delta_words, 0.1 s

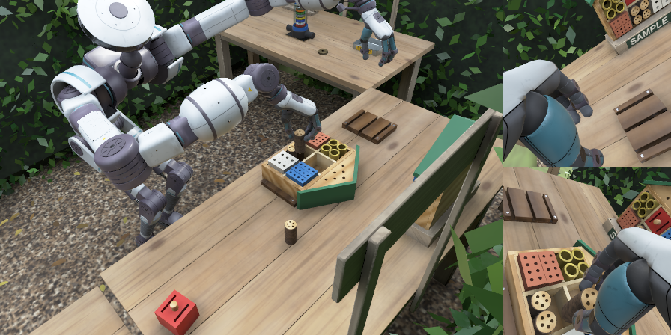R 104 772 987, 0 100 0, 100 0 -4, 27, tips 21 31 153, 30 79 154, 5 78 154. L 410 697 1320, 0 100 0, -68 0 73, 51, tips 21 -23 153, 30 -94 155, 6 -94 154. Camera 940, -5 68 73, 100 7 0

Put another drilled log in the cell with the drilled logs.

R right 2 down 1 tipaway 1 tipleft 1 close 15t502516497i499488496m501496498 L away 1t500500500i500500500m500500500
